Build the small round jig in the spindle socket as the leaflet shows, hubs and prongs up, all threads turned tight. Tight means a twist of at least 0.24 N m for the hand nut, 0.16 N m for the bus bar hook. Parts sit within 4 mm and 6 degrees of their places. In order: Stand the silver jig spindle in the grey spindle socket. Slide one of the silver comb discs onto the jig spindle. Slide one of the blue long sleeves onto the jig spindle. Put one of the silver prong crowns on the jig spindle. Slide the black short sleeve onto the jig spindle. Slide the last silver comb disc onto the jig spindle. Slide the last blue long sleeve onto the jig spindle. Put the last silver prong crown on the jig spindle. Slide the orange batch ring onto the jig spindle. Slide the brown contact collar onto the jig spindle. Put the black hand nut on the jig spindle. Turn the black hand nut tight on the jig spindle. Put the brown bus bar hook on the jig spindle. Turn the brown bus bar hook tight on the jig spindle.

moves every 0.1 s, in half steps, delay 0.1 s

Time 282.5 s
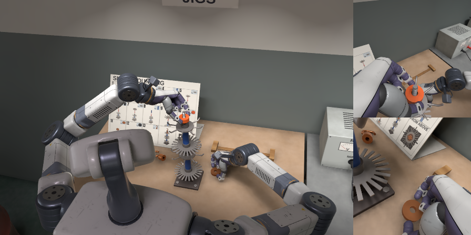C539 R517769490466593491473500596029t516516608i516577609m506544574r490540566l479539559e581716399 L490689483552579466445500416019t515477624i515431626m506455564r490458558l479458552e381697472

L501512502i501508498
Lm500500499r500499499
Li501509498
Lt501491498i501510498
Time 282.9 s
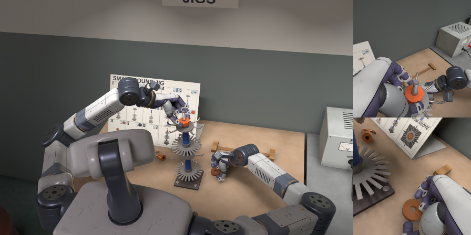C539 R517770489466593490473500596029t516516607i516578607m506543574r490540566l478539559e581717399 L490692483552579467445500416019t515477624i515431625m506455563r490457556l478458551e380698472

hold
Rt500504499i500495500 L500500500t501495499i501505499
Lt499500500i501500500
Rt501505500i501495500 Lt500502500i500498500
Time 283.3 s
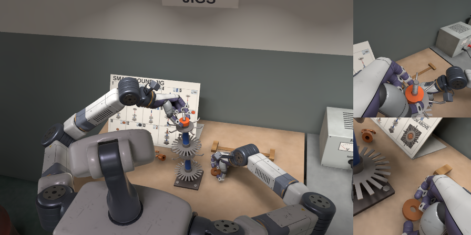C539 R517770489466593490473500596025t516519606i516574607m506543574r490540566l478539559e581717399 L490692483552579467445500416020t515477624i515430625m506455563r490457556l478458551e380698472

Rt501504500i501495500 Lt500504500i500496500
Ri501495500 L500492500
Ri499500500 L500478500i500497500m500500501r500501501l500500501
Rt500499499i500499499 L485466510m500501505r500502503
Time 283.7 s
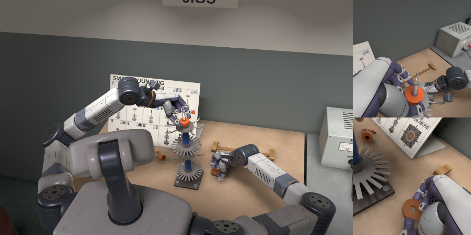C539 R517770489466593490473500596021t517521607i517571608m506543574r490540566l478539559e581717399 L490690483552579466445500416025t515481624i515426625m506455563r490457557l478458552e381697472

Rt500502499i501497498m500500497r500500497l501500498 L455462531m500500506r500501503l501502505e474476494
Ri501495498 L433482552501502502500m500500506r500501506l500501504
Rt500504499i501495499m500500497r500500497l501501497 L423516569501504502500m500500506r500501505l500501502
Rt500504499i500495499m500500497r500500497 L430552572501506502500m500501505r500500503l500500502
